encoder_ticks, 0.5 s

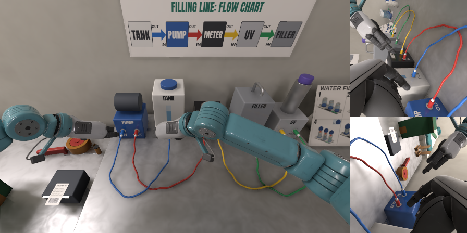R joints 62 23 -66 106 43 -59 -27, 512 20 187, 60 -1 -80, 1 100 0, 41, tips 15 8 124, 16 85 125, 7 43 74. L joints 56 66 -58 112 81 -42 -60, 512 244 189, 60 4 -80, -6 100 1, 41, tips 15 -8 124, 15 -86 126, 6 -44 74. Torso joints 355. Base. Head 0 41. Camera 136 0 600, 75 0 -66, 0 -100 0
2755,2309,1298,3252,2541,1371,1743,41,15,8,124,16,85,125,7,43,74,2680,2798,1393,3328,2966,1575,1363,41,15,-8,124,15,-86,126,6,-44,74,355,0,0,2048,2048,2514

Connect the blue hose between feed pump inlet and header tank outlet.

done
